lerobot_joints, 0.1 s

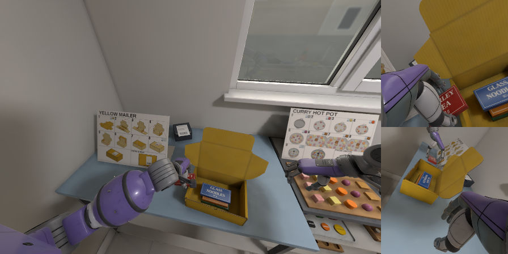R joints 62 61 -46 82 102 -70 -64, 480 -316 940, 0 0 -100, 33 94 0, 42, tips 15 18 124, 21 75 125, 4 75 126, -13 76 122. L joints 33 34 -39 125 10 -80 55, 433 108 894, 6 -12 -99, -100 -5 -5, 50, tips 15 -10 124, 21 -75 125, 4 -74 125, -13 -74 122. Torso joints 488. Base. Camera 140 21 1394, 78 19 -60, 24 -97 0
{"right_j1.pos": 61.8, "right_j2.pos": 61.5, "right_j3.pos": -45.8, "right_j4.pos": 82.3, "right_j5.pos": 102.4, "right_j6.pos": -69.9, "right_j7.pos": -64.1, "right_grip.pos": 44, "right_thumb_x.pos": 15.2, "right_thumb_y.pos": 18.0, "right_thumb_z.pos": 124.2, "right_index_x.pos": 20.8, "right_index_y.pos": 74.6, "right_index_z.pos": 125.4, "right_middle_x.pos": 3.8, "right_middle_y.pos": 74.8, "right_middle_z.pos": 125.5, "right_ring_x.pos": -12.7, "right_ring_y.pos": 75.9, "right_ring_z.pos": 121.8, "left_j1.pos": 33.2, "left_j2.pos": 34.3, "left_j3.pos": -39.2, "left_j4.pos": 124.6, "left_j5.pos": 9.7, "left_j6.pos": -80.4, "left_j7.pos": 55.3, "left_grip.pos": 52, "left_thumb_x.pos": 15.3, "left_thumb_y.pos": -10.0, "left_thumb_z.pos": 124.4, "left_index_x.pos": 21.4, "left_index_y.pos": -74.7, "left_index_z.pos": 125.1, "left_middle_x.pos": 4.2, "left_middle_y.pos": -74.4, "left_middle_z.pos": 124.9, "left_ring_x.pos": -12.6, "left_ring_y.pos": -74.0, "left_ring_z.pos": 121.7, "t1.pos": 488.3, "forward.pos": 0.0, "left.pos": 0.0, "turn_left.pos": 0.0}

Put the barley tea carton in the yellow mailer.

{"right_j1.pos": 61.7, "right_j2.pos": 61.4, "right_j3.pos": -45.8, "right_j4.pos": 82.1, "right_j5.pos": 102.5, "right_j6.pos": -69.9, "right_j7.pos": -64.3, "right_grip.pos": 44, "right_thumb_x.pos": 15.3, "right_thumb_y.pos": 17.9, "right_thumb_z.pos": 124.2, "right_index_x.pos": 20.8, "right_index_y.pos": 74.7, "right_index_z.pos": 125.4, "right_middle_x.pos": 3.8, "right_middle_y.pos": 75.0, "right_middle_z.pos": 125.6, "right_ring_x.pos": -12.6, "right_ring_y.pos": 75.3, "right_ring_z.pos": 122.0, "left_j1.pos": 37.1, "left_j2.pos": 26.3, "left_j3.pos": -44.5, "left_j4.pos": 120.7, "left_j5.pos": 6.8, "left_j6.pos": -83.0, "left_j7.pos": 53.8, "left_grip.pos": 36, "left_thumb_x.pos": 16.3, "left_thumb_y.pos": -34.0, "left_thumb_z.pos": 120.6, "left_index_x.pos": 21.1, "left_index_y.pos": -61.2, "left_index_z.pos": 122.4, "left_middle_x.pos": 4.3, "left_middle_y.pos": -66.9, "left_middle_z.pos": 123.1, "left_ring_x.pos": -12.4, "left_ring_y.pos": -70.5, "left_ring_z.pos": 120.8, "t1.pos": 489.3, "forward.pos": 0.0, "left.pos": -0.1, "turn_left.pos": 0.0}
